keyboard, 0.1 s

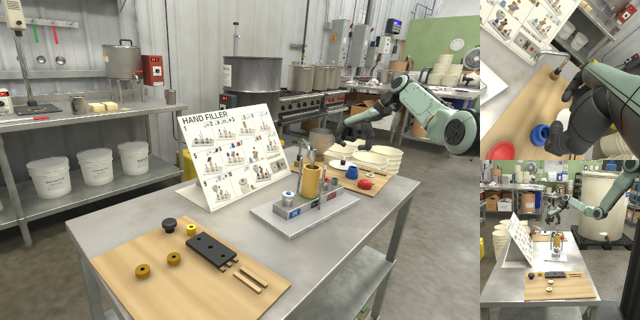R 426 310 960, -1 100 0, -76 -1 65, 25, tips 22 25 129, 22 87 130, 8 52 89, -13 48 80. Base. Camera 437, 1 36 93, 100 -3 0

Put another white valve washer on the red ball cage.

> d20 f9 w5
